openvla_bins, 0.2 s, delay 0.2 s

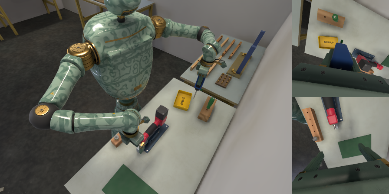R -68 225 752, -3 65 76, 78 49 -39, 110. L 327 -98 926, -1 67 74, -49 65 -59, 42. Base. Camera 968, 2 -66 -75

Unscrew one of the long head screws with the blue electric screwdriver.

128 128 128 128 128 128 255 93 129 111 127 126 126 73 128 128 128
